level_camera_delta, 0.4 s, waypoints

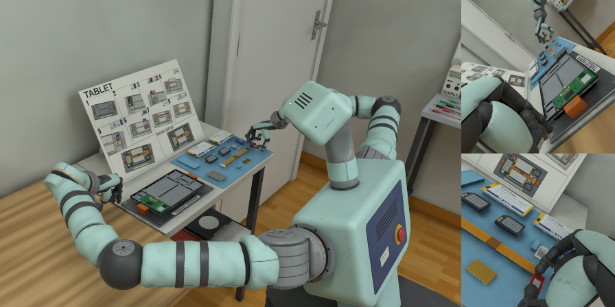R 160 791 1368, -17 95 -25, -81 1 58, 9, tips 14 24 91, 15 53 92, 5 37 53. L -227 752 964, 17 95 28, -48 33 -81, 0, tips 18 -37 67, 15 -39 104, 5 -37 62. Base. Camera 814, 5 52 86, 100 -10 0

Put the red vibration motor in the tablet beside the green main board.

R430490438500500500491t500504498i501494497m500500499 L459491475500500500500t500500500i500499500m500501500
